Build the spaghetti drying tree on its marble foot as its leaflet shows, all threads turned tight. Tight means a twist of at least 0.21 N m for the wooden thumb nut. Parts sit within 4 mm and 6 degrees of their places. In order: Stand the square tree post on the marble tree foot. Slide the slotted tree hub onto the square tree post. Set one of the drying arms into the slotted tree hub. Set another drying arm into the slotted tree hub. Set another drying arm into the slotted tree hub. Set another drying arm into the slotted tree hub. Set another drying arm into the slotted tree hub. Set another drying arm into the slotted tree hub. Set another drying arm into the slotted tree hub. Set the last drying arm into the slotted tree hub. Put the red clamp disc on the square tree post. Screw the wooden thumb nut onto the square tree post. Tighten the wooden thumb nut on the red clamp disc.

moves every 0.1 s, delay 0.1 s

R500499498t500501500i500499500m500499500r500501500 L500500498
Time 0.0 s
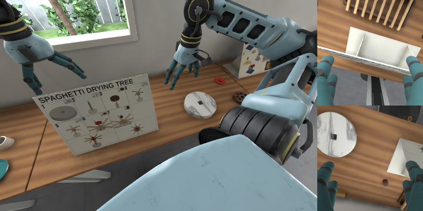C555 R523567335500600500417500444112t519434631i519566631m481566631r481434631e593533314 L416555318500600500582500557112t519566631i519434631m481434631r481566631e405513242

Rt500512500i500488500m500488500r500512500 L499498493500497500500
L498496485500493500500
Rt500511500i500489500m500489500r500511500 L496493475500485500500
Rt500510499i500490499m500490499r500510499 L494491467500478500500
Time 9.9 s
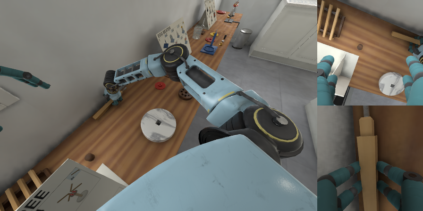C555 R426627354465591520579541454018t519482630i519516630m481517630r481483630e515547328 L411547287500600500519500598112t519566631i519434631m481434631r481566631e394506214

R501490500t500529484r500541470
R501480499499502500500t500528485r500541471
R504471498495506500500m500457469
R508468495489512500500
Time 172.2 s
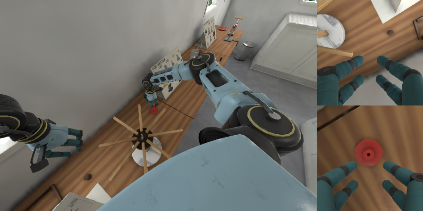C555 R486653366500600500549500413041t518471631i519529631m481529631r481471631e543557334 L422594273500600500408500460020t519518631i519482631m481482631r481518631e381551210

R501499500
hold
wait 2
R500507499
R498516499
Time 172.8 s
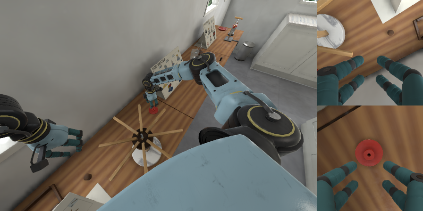C555 R486653366500600500549500413041t518471631i519529631m481529631r481471631e542557334 L422594273500600500408500460020t519518631i519482631m481482631r481518631e381551210

R497526499
R496533499501500500500
R497537499
R498537498
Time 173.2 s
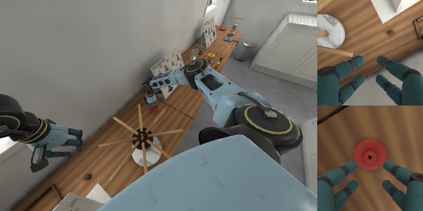C555 R485664366500600500549500413041t518471631i519529631m481529631r481471631e537564332 L422594273500600500408500460020t519518631i519482631m481482631r481518631e381551210

R499533498
R500527498
R500516499
hold
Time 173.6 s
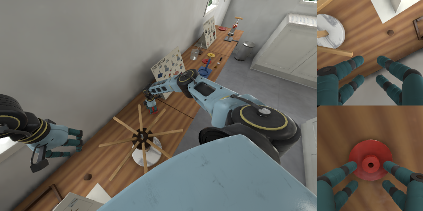C555 R484674366500600500549500413041t518471631i519529631m481529631r481471631e532572329 L422594273500600500408500460020t519518631i519482631m481482631r481518631e381551210

hold
R501500499
hold
Rt500506500i500494500m500494500r500506500
Rt500502500i500497500m500498500r500502500
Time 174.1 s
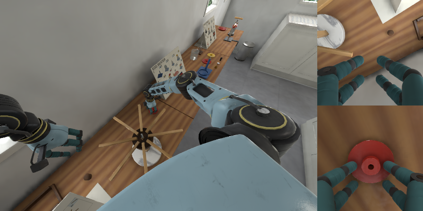C555 R484674367500600500549500413040t518472631i519529631m481529631r481472631e532572329 L422594273500600500408500460020t519518631i519482631m481482631r481518631e381551210

Rt500506498i500491498m500492498r500508498
Rt500509497i500486496m500486496r500514496
Rt500510498i500484496m500484496r500515496
Rt500508499r500512497
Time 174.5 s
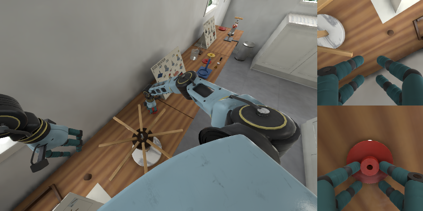C555 R484674366500600500549500413024t518479629i519520629m481516628r481484628e532572328 L422594273500600500408500460020t519518631i519482631m481482631r481518631e381551210

R501497498t500508498i500489497m500492498r500508498
R501488499500499500500t500509498i500487497m500495499r500505499
R501477499500497500500t500510498i500487496m500496499r500504499
R501462500500494500500i500486496
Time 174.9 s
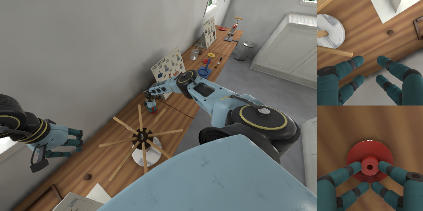C555 R484671366500600501550500413023t518480630i519520630m481508627r481492626e534570330 L422594273500600500408500460020t519518631i519482631m481482631r481518631e381551210

R501451500500491500500
R501440498500487500500
R501433496499484500500e523459510
R500428491499481500500e524457507
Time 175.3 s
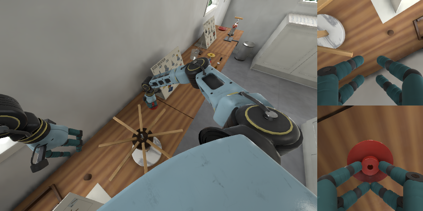C555 R484653366500600501561501421023t518481630i519520631m481507626r481492626e542557334 L422594273500600500408500460020t519518631i519482631m481482631r481518631e381551210

R500427486499478500500
R500428479499476500500
R500430472499475499500
R500434464499474499500
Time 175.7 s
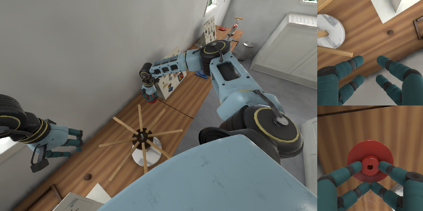C555 R484628360499600501580502440023t518481631i519520631m481507626r481492626e551544335 L422594273500600500408500460020t519518631i519482631m481482631r481518631e381551210

R500438456499474499500
R500445448499473499500
R500453442499473499500e511478495
R499461436499473499500
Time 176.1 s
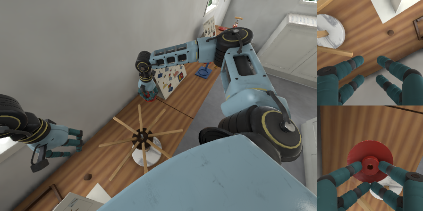C555 R484609344499600502595502467023t518481631i519520631m481507626r481492626e558536334 L422594273500600500408500460020t519518631i519482631m481482631r481518631e381551210

R499469431499474499500
R499477428499474499500
R500483426499475499500
R500490425498476499500
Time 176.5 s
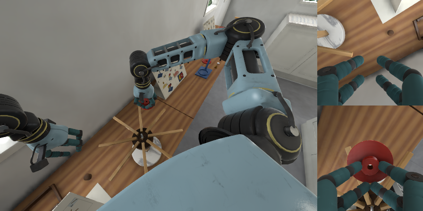C555 R483600320499600502600501498023t518481631i519520631m481507626r481492626e558530333 L422594273500600500408500460020t519518631i519482631m481482631r481518631e381551210

R499494425498478499500e472488501
R499498431498481499500
R499501437499484499500
R500503446499488500500
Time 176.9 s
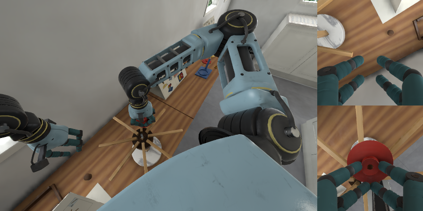C555 R483599297500600501598500521023t518481631i519520631m481507626r481492626e547527333 L422594273500600500408500460020t519518631i519482631m481482631r481518631e381551210

R501503455499490500500
R501502470
hold
hold
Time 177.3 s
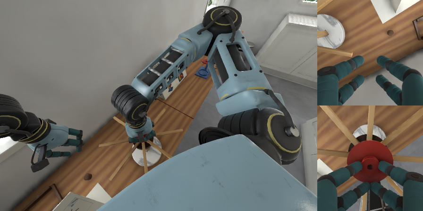C555 R483600285500600501596500529023t518481631i519520631m481507626r481492626e539526333 L422594273500600500408500460020t519518631i519482631m481482631r481518631e381551210

hold
R501500499499500500500
hold
R499501500
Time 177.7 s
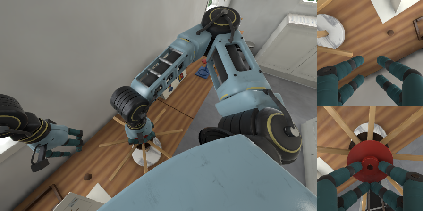C555 R483600285500600500596500529023t518481631i519520631m481507626r481492626e539526332 L422594273500600500408500460020t519518631i519482631m481482631r481518631e381551210

R497501501499500499500
R497503502
R499505501
R500506500
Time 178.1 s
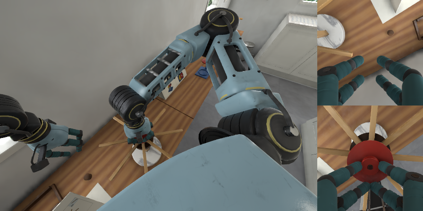C555 R482601285501600499596499529023t518481631i519520631m481507626r481492626e538527333 L422594273500600500408500460020t519518631i519482631m481482631r481518631e381551210

R501506499
R501506499
R501506499
R501506499
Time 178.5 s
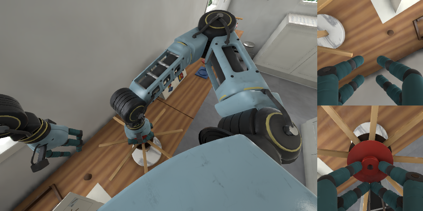C555 R482603285501600499596499529023t518481631i519520631m481507626r481492626e538528333 L422594273500600500408500460020t519518631i519482631m481482631r481518631e381551210

R501506499
R501506499
R501506499
R501506499
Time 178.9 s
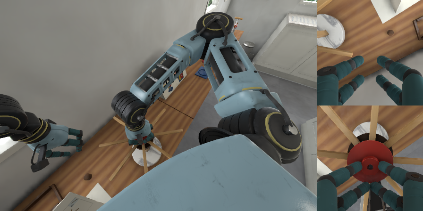C555 R482605285501600499596499529023t518481631i519520631m481507626r481492626e537529333 L422594273500600500408500460020t519518631i519482631m481482631r481518631e381551210

R501506499
R501506500
R501506500
R501506499
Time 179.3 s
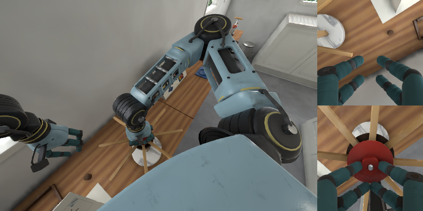C555 R482608285501600499596499529023t518481631i519520631m481507626r481492626e536530333 L422594273500600500408500460020t519518631i519482631m481482631r481518631e381551210

R501505499
R501503499
hold
R501500499
hold
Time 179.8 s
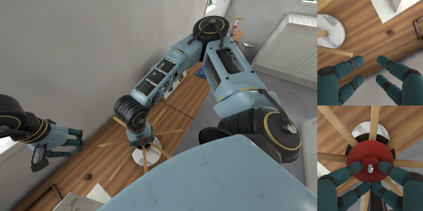C555 R482609285501600499596500529023t518481630i519520631m481507626r481492626e536531333 L422594273500600500408500460020t519518631i519482631m481482631r481518631e381551210

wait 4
Rt500507498i500488496 L498508496500503500500t500505500i500495500m500495500r500505500
Rt500503499i500495499 L494518493500507500500t500507500i500493500m500493500r500507500
Rt500499500i500501500m500501500r500499500 L489530488500513500500
R501498499t500497500i500503500m500503500r500497500 L485539484500518500500
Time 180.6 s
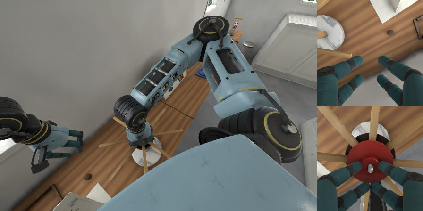C555 R482609285501600499596500529024t518480631i519521631m481507626r481492626e536531333 L420598272500600500406500465029t519523631i519478631m481478631r481522631e380553207

R501489499t500495500i500505500m500505501r500495501 L481548481500525500500m500498500
R502478501t500490500i500509500m500515503r500485503 L479555478500531500500
R503469509500503500500t500493500i500507500m500516503r500484503 L477559477501536501500
R505466520501507500500i500504500m500515503r500485503 L476562476501538501500
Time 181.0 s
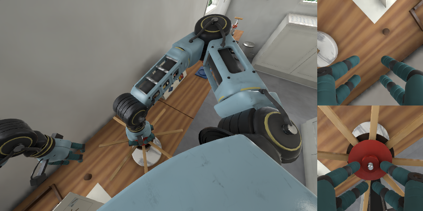C555 R482604286501600499596500529038t518473631i519527631m481515628r481484628e539528333 L414615266501600499400501494034t519525631i519475631m481475631r481525631e381557196

R509472539501515500500m500510502r500490502 L476562476501538501500
R512480556500521500500 L477561476500537501500
R515489569500527500500r500497501 L479555479500532501500
R517494574501531500500 L482549481500526501500
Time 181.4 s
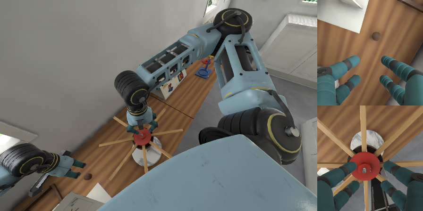C555 R484595300500600499599500512042t518471631i519529631m481527631r481472630e554528333 L405637258500600500408501538034t519525631i519475631m481475631r481525631e383560188

R517497575501532500500 L485540485501519500500
R517498573501532499500m500501500e529506494 L488531487501513500500
R515500568501528499500 L492518492501508501500
R514500561502524499500 L497508496
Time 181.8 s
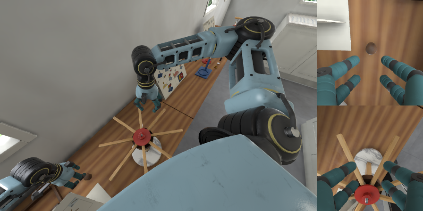C555 R489594325499600499597500475042t518471631i519529631m481528631r481471631e566531331 L400650253501600500419501558034t519525631i519475631m481475631r481525631e383562186

R512501551502518500500
R510501541502514500500 L501500499500500500500
R507501525
R504500512
